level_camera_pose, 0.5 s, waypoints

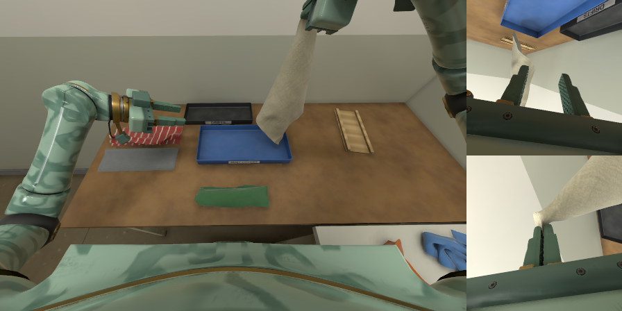R 148 107 404, -1 55 83, -14 82 -55, 2. L -159 320 337, 79 49 36, -40 -3 92, 45. Base. Head 0 58. Camera 545, 0 85 53, 100 0 0
R537527351499555583486582445002 L460580334579549536460497592045 B500500500 E500500

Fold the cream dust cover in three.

R521521355505549587485587453001 L463578335581541542454499589045
